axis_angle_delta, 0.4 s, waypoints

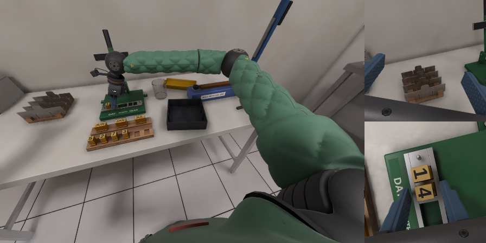R 733 144 52, 1 40 -92, 100 -4 0, 42. L 601 511 307, 94 -28 -18, -32 -90 -30, 110. Base. Camera 139 -23 427, 67 -23 -70, -32 -95 1

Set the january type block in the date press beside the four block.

right position: -0.1 -0.1 1.7; rotation: -0.82 -0.46 0.34 0.1
left position: 0.0 0.0 0.0; rotation: 0.60 -0.80 -0.04 0.1
